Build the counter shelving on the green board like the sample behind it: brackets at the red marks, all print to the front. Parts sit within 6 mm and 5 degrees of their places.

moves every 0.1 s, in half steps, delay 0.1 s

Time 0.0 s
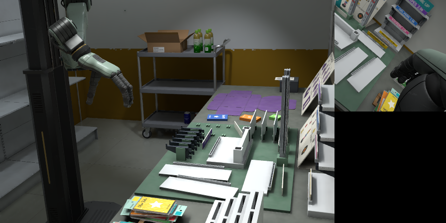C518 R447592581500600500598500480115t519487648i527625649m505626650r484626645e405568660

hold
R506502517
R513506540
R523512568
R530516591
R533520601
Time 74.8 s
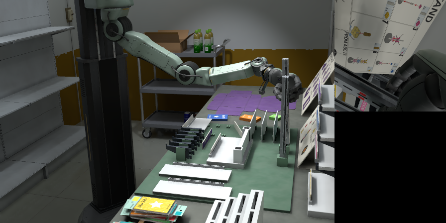C518 R609612648472526408596500471016t521538648i527574650m505573649r483571645e516608738

R430484460504500492500
R417484452505502490500
R412484449506502487500
R412482451506500487500
R412484451504500488500t499519494i500486496
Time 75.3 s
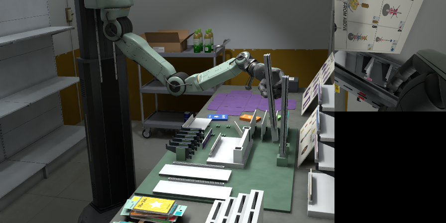C518 R588608637474533409595494471016t521538648i527574650m505573649r484571645e501621732

R414484451504502488500
R414484451506502487500
R414484451506500487500
R419486453505500490500
R427486459505502490500
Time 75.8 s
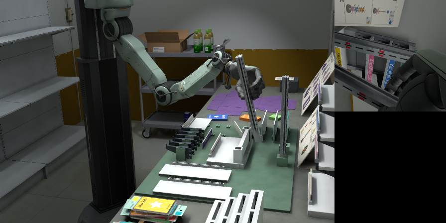C518 R564604623479541411594484471016t521537648i527573651m505573649r484571645e488629725

R437488464504502492500
R446492470503500495500
R456496477
R467498482500502500500
R482504489
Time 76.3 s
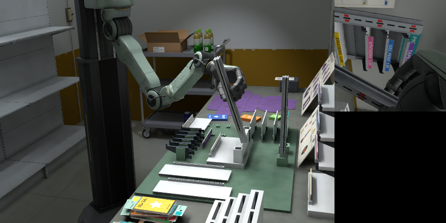C518 R549603615481544412593480470016t521537648i527573651m505573649r484571645e481631720

R495510497t498519494m500496499
hold
hold
hold
R498500501501496502500
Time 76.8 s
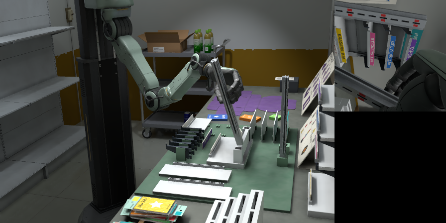C518 R548604614481544412593480469017t520537648i527573651m505573650r484572645e480631721

R498500501501490502500
R498500501503490501500
R498498501503494501500
R500498500500496500500
hold
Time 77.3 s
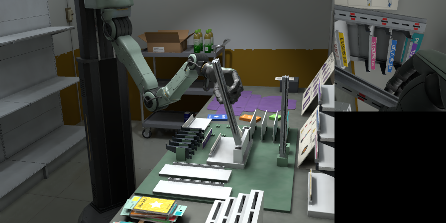C518 R548604614486545412595482475017t520537648i527573651m505573650r484572645e479632720

hold
hold
R501510502
R499520503
R496516499500502500500
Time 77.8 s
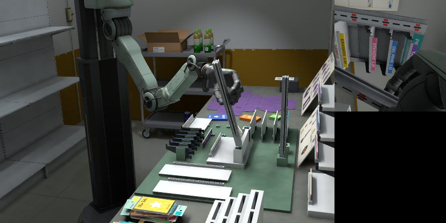C518 R548607614486545412595482476017t520537648i527573651m505573650r484572645e478633721

R492506496
R490502495500500500500
R488500496
R496500499499500503500
R506504504497500505500
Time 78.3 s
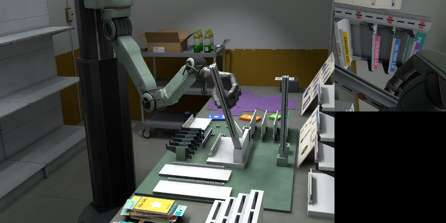C518 R546608613485544411595482475016t520537648i527573651m505573650r484572645e477634721

R521504514494502513500
R536502520489504523500
R544502523487502525500
R544504523487500523500
R536508520490500520500
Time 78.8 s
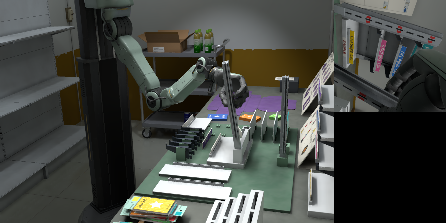C518 R555609617477532408597497475016t520537648i527573651m505573650r484572645e483632724

R528510516492502515500
R516510511496500508500
R509508508
R503504501
R500502500500500500500
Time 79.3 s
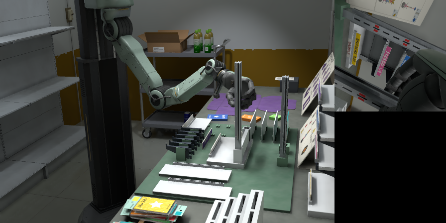C518 R559612620474527407597503474017t520537648i527573651m505573650r484572645e486631726

hold
hold
R501512502
R498526501501498502500
R498534501
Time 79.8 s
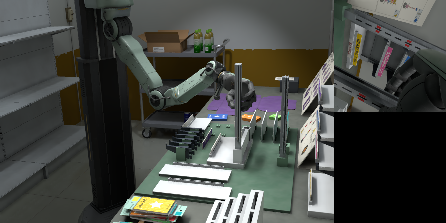C518 R559615620475527407597504475016t520537648i527573651m505573650r484572645e485632727

R500534500
R501526502
R499516503
R500506500
hold
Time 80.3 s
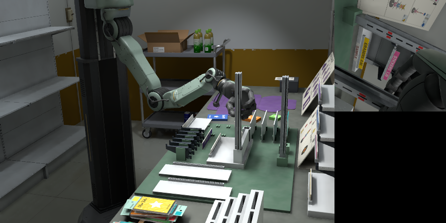C518 R559621620475527407597504475016t519537648i527573651m505573650r484572645e483634728

hold
Rt500514496i500489496r500498499
Rt500505499i500496499m500499500r500499500
Rt500499500i500501500m500501500r500501500
hold
Ri500501500m500501500r500501500
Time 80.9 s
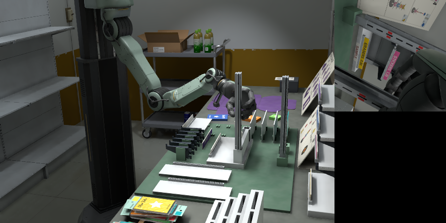C518 R559621620475527407597504475020t520535649i527575651m505574650r484573645e483634728

Rt500500499i500501500m500501500r500502500
Rt500498500i500503500m500503500r500503500
Rt500493500i500509499m500507500r500508500
Rt500490500i500510499m500510500r500511500
Rt500489500i500511499m500511500r500512500
Rt500494500i500506500r500508500
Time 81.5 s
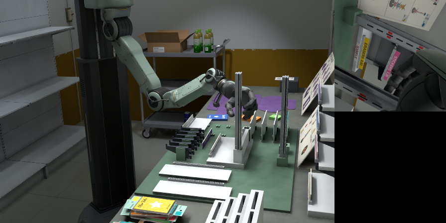C518 R559621620475527407597504475037t519527648i527584650m505583650r484583645e483634728

Rt500498500
Rr500502500
hold
R499500504
R506496523
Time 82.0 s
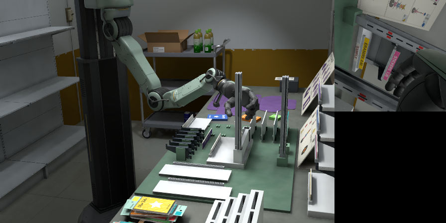C518 R559621620475527407597504475046t519523648i527589650m505588650r484589645e483634728

R514492548
R523488568
R530488572
R552496554
R575506530
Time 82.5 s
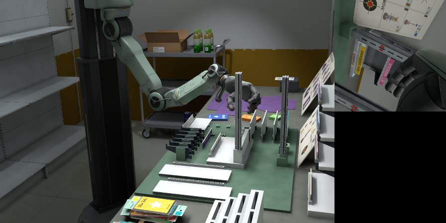C518 R565619635475527407597504475046t519523648i527589650m505588650r484589645e486635735

R590510510499502498500
R593514501499502498500
R588512498499502496500
R582510498499504496500
R573510499499502496500
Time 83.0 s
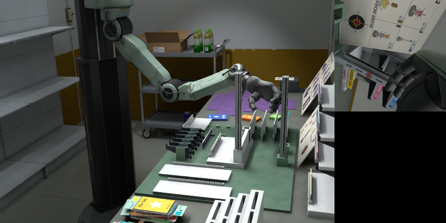C518 R589622637472527408596502472046t519523648i527589650m505588650r484590645e503621734

R564510496499502496500
R555510494
R539508485499500498500
R523508475499500498500
R508504474
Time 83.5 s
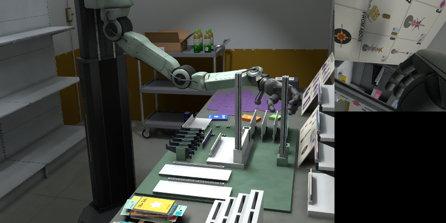C518 R604624634470525408595500469046t519523648i527589650m505588650r484590645e514605730

R500502481
R497502491
hold
hold
R494502481
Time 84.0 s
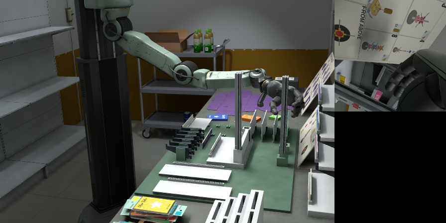C518 R604625631471526408595500470046t519523648i527589650m505588650r484590645e514604729

R489504461
R488504458
R488506464
R492504475
R494500483
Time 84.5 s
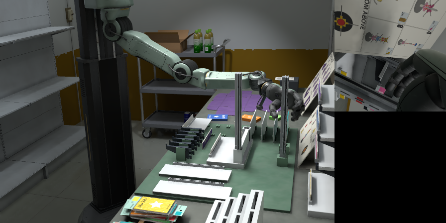C518 R602626622471526408595500470046t519523648i527589650m505588650r484590645e514600724

hold
hold
R500500500t500501500i500498500m500498500r500498500
Rt500505500i500495500m500494500r500495500
R500500500t500508500i500492500m500491500r500492500
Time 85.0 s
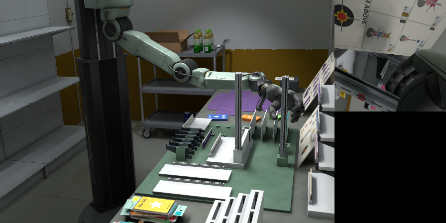C518 R601626621471526408595500470044t519524648i527587650m505587650r484588645e514600723

Rt500510500i500490500m500490500r500490500
Rt500510500i500489500m500490500r500489500
Rt500510500i500489500m500489500r500489500
Rt500509500i500495500m500494500r500495500
Rt500501499i500498499m500499499r500495500
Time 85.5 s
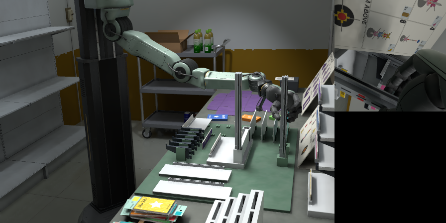C518 R601626621471526408595500470019t519535649i527573651m505573651r484573646e514600723

Rt501510497i500495498m501498498r500498499
Rt502517494i500491497m501495497r500497499
Rt502520494i499490497r500497499
Rt502520494i499488497m500493498r500497499
Ri499488496
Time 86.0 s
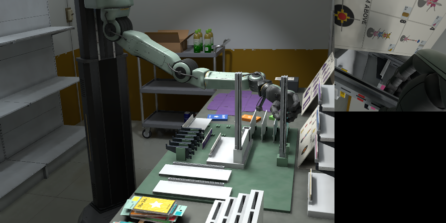C518 R601626621471526408595500470017t520537648i527573650m505573650r484572646e514600723

hold
Rt502520494
hold
R500492500e500492500
R500480500e500480500
R500464500e500468500
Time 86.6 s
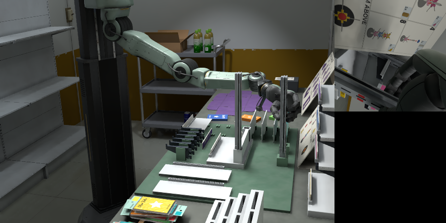C518 R601625621471526408595500470017t520536648i527572650m505572650r484572645e514598723

R498452501e498464501
R498444501e498462501
R498450501e500460500
R500456500e500458500
R500458500e500460500
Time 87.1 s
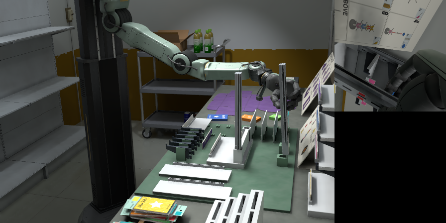C518 R601612621471526408595500470016t521536649i527572650m505571650r484571645e514587723

R501460502e500460500
R499460503t500520493e500460500
R498456501e500460500
R500458500e500458500
R500460500e500460500
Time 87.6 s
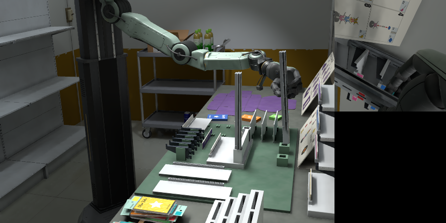C518 R601601621471526408595500470016t521537648i527573650m505572650r484571645e514575723

R500460500e500462500
R498462501t499520494i500488496e500462500
R498468501e500460500
R498478501e500466500
hold
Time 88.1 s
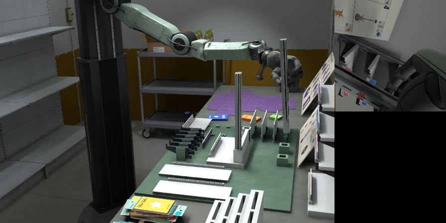C518 R601591621471526408595500470016t520537648i527573650m505572650r484571645e514565723

hold
hold
hold
R501496502
R497498505
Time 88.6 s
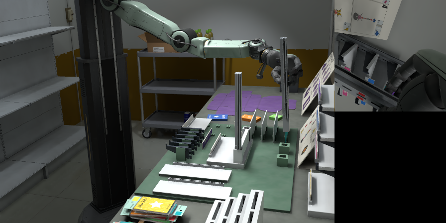C518 R601591621471526408595500470016t520537648i527573650m505572650r484571645e514564723

R487500517501500497500t498520494
R478504528503500495500
R471504539504500492500
R463504546504500492500
R459508549504500492500
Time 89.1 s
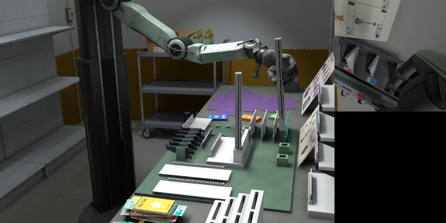C518 R596593628472530409595496470016t520537648i527573650m505572650r484571645e506581729

R457508554503500491500
R451510563504500488500
R445512569506500487500
R440512575506500487500
R439512577506502487500
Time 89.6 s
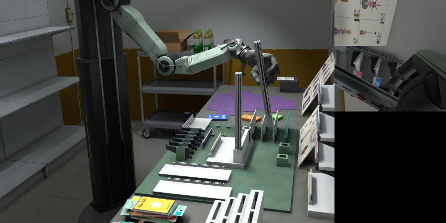C518 R583596645478537410595488471016t520537648i527573650m505572650r484571645e490600741

R442514574506502487500
R446512566507502489500
R454512557504502492500
R461510549501502496500
R470512537
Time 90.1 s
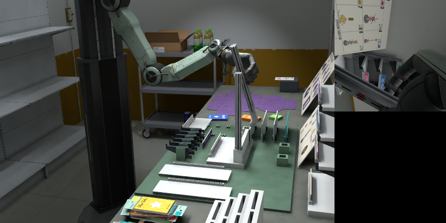C518 R569600664482544412593479471016t520537648i527573650m505572650r484571645e474610752

R479514526
R489516512
R497516505
hold
R500500500502500499500
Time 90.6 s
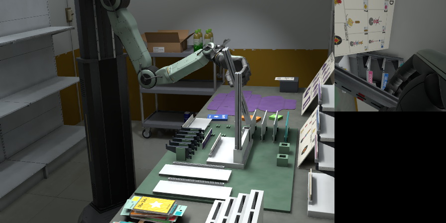C518 R565604669482544412593479470016t520537648i527572650m505572650r484571645e471612754

hold
hold
R500504500499496504500
R502512499501492508500
R500514500
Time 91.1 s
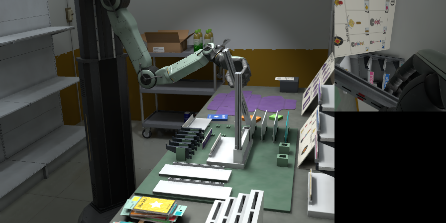C518 R565605669483545412594481472016t520537648i527572650m505572650r484571645e470612754

R497514499501496502500
R492508496
R490502495
R491500497
R493502498
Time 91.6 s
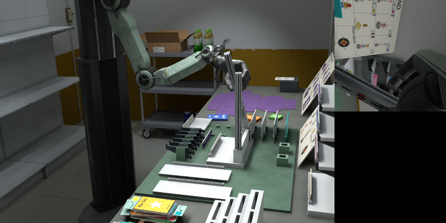C518 R564608668484545412595483474016t520537648i527573650m505572650r484571645e468613754

R503502501497502505500
R513504508495502510500
R528502514492502515500
R536502520490502522500
R541502522489502523500
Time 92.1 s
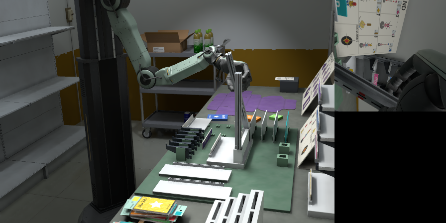C518 R568608669479539410596491474016t520537648i527573650m505572650r484571645e474611754

R539506523489500523500
R532508519492500520500
R525508513494500513500
R515508508t498520494m500494497
R508508506
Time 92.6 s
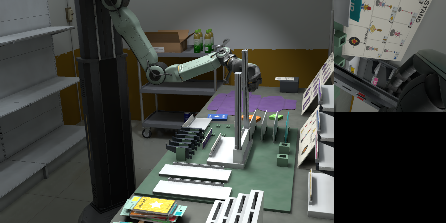C518 R576610674473527408596505473016t520537648i527573650m505572650r484571645e482607755

R501506502500500500500
hold
R500498500
hold
hold
hold
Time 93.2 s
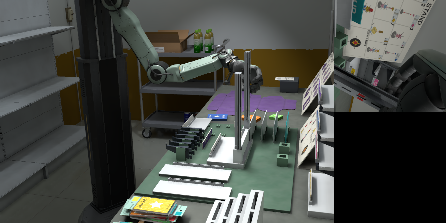C518 R577611674472527408596505473016t519537648i527573650m505572650r484571645e482607755

R498514501
R498530501
R498536501
R500534500
R500526500
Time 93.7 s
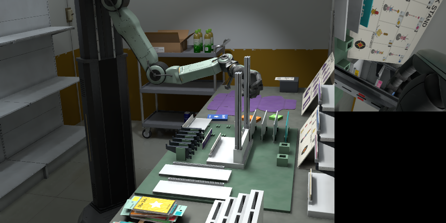C518 R577620674472527408596505473016t519537648i527573650m505572650r484571645e481608755

R501516502
R501506502
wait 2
Rt499510497i500494498m500497499r500499500
Rt501500500i500499500m500499500r500499500
Rt500499500i500501500m500501500r500501500
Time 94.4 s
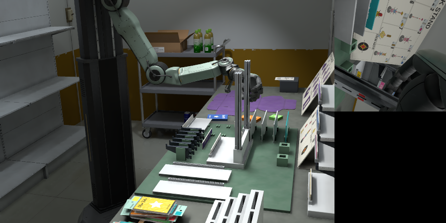C518 R577621675473527408596505473019t519535649i527573650m504573650r483571645e481608756

hold
Rt499500500i500501500m500501500r500502500
Rt500499500i500501500m500501500r500502500
Rt500496500i500505500m500505500r500505500
Rt500492500i500509500m500510500r500510500
Rt500490500i500511500m501512500r500511500
Rt501492500i500510500m501510500r500511500
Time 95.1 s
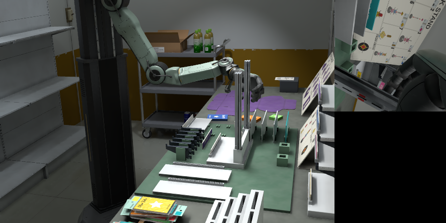C518 R577621675473527408596505473037t519527649i527583650m505583650r483582645e481608756

Rt501496500r500507500
Rt501499500
hold
hold
R501500508
R505496522
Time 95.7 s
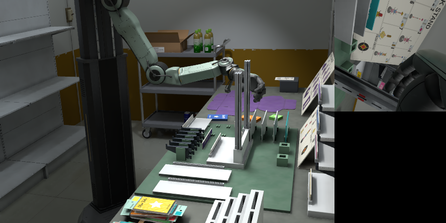C518 R577621675472527408596505473046t520523649i527589650m505588650r483589645e481608756

R508494529
R508494531
R508496525
R505498515
R503500509
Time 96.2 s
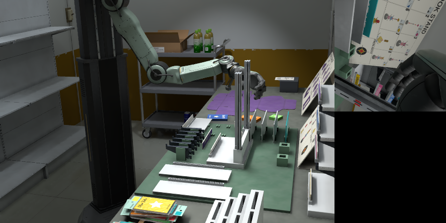C518 R579620682473527408596505473046t520523649i527589650m505588650r483589645e482608758

hold
hold
hold
Rt500499500i500501500
Rt500492502i501510502m500506501r501494498
Rt500479502i502523502m501518502r501477485
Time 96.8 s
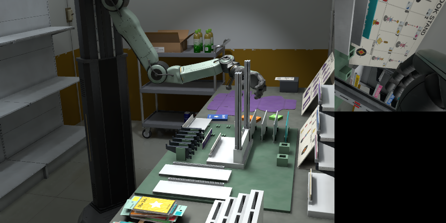C518 R579620683473527408596505473051t520521649i527592651m505590651r484588645e482608758

Rt500470499i503527500m502529500r502463462
Rt500473497i503524497m503529498r502469446
Rm502519498r502484457
hold
Rr501499492
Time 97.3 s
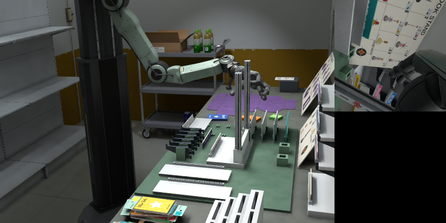C518 R579620683473527408596505473115t519487648i531624649m508625650r486547585e482608758

Ri500501500r500501494
R501500502504500499500t500508501i500497500m500497499
R503504508511500496500t500511501i500493500m500494499
R504508513523502492500t500513501i500492500m500491500
R508512518532502489500t500511500i500492499m500490500
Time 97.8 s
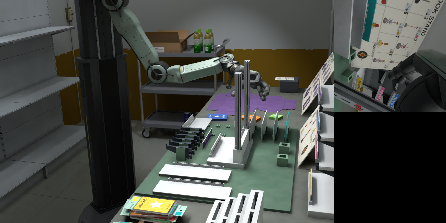C518 R580621684473536411596504473101t520498649i531616651m508619649r486548580e482607758

R509516520538502487500t500511500i500492499m500489500
R509518520540502487500t500511500i500490500m500489500
R509516520542502486500t500511500i500490500m500489500
R509516520542502486500t500511500i500490500m500489500
R509518520540502487500t500510500i500489500m500489500
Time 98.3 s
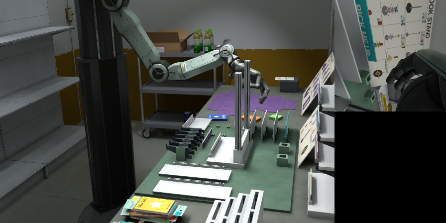C518 R583628691479570431596502472067t520515649i531601650m508601650r486548580e485606755

R508518518540502487500t500509500i500489500m500490500
R508518518542502486500t500508500i500489500m500490500
R508520518542502486500t500508500i500489500m500489500
R508520516540502487500t500509500i500489500m500489500
R508520516538502487500t500509500i500489500m500489500
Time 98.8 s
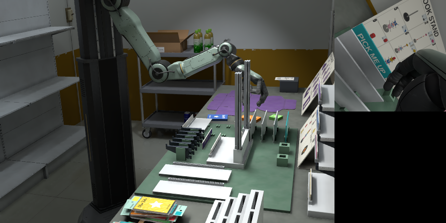C518 R586634698488592463596501471036t520529649i531583650m508584650r486548580e485605750

R508518516536502488500t500510500i500489500m500489500
R506516513532502489500t500509500i500495500m500495500
R504514511528502491500t500504500i500496500m500495500
R504514511525502492500t500500499m500499500
R503516508519502494500t500504498i499495499m500496499r500500499
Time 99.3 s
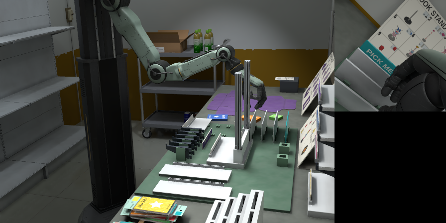C518 R588639703497600492595500470015t520539649i531573650m508573650r486548580e483605746

R502518506515500495500t500501500i500499500m500499500r500500501
R501520504509500497500t500502500i500498500m500499500r501500500
R501516502t500506499i500497499m500497499r500500497
R500510500t500500501i500501500m500500501r499500500
Rm500501501r500500501
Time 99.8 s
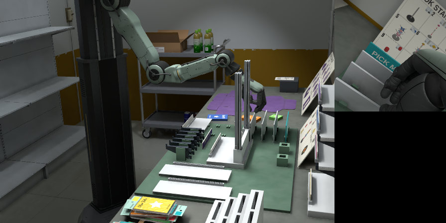C518 R588643704500600500595500469007t520544648i530569649m508570649r486548578e482605745

Rr500500502
Rt500499500m500501500
hold
R500508500
R500524500502500499500
R500532500
